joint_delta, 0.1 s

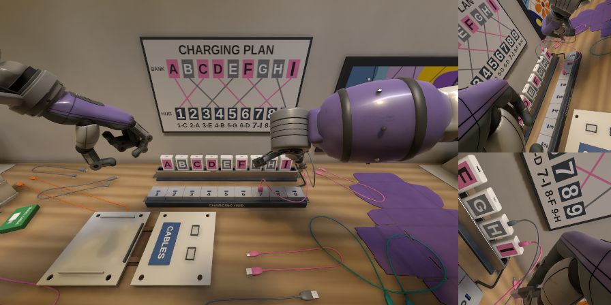R joints 144 36 -116 110 51 -91 67, 585 -212 159, 7 -59 -81, 99 -3 10, 0, tips 15 38 125, 17 55 126, 6 45 63, -10 43 56. L joints 123 69 -62 118 100 -78 6, 459 202 253, 1 0 -100, -70 72 -1, 15, tips 17 -26 106, 17 -68 107, 6 -43 74, -10 -40 66. Torso joints 341. Base. Head 0 33. Camera 200 0 441, 84 0 -54, 0 -100 0

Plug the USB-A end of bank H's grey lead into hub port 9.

R468491483497470508528500t501512496i501489496m500500500r500500500 L501499500497501498500499i500500500m500500500r500500499
